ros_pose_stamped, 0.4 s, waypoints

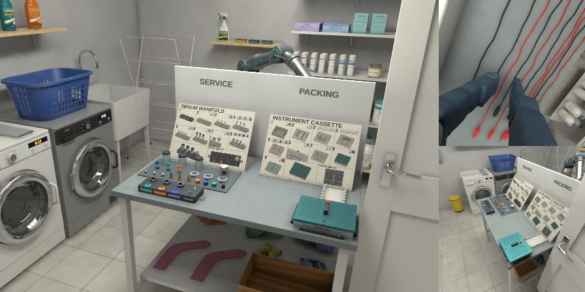R 703 75 75, -19 12 -97, -82 52 23, 22. Base. Camera 2361 -1235 786, -85 37 -37, 40 92 2
pose: {position: {x: 0.7027, y: 0.0754, z: 0.0749}, orientation: {x: 0.479, y: -0.870, z: -0.101, w: 0.056}}
gripper: {position: 0.0221}
base: {forward: 0.0000, left: 0.0000, turn_left: 0.000}

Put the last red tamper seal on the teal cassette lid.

pose: {position: {x: 0.7414, y: 0.0808, z: 0.0516}, orientation: {x: 0.503, y: -0.855, z: -0.112, w: 0.061}}
base: {forward: 0.0001, left: 0.0000, turn_left: 0.000}
